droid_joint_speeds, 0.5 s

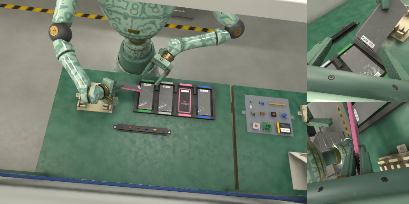R joints 67 13 -79 54 -102 107 -70, 435 -26 147, -56 47 -68, 72 -14 -68, 8. L joints 26 57 -78 130 -21 -48 -113, 366 119 153, 76 -51 -41, -65 -65 -39, 98. Torso joints 418. Base. Camera 862 115 1131, -35 3 -94, -12 99 8

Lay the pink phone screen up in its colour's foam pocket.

[0.01, -0.12, -0.04, -0.15, 0.02, 0.08, 0.02, 1.00, 0.20, 0.00, -0.19, -0.07, -0.37, 0.50, -0.36, 0.11, 0.000, 0.000, 0.000, 0.000]
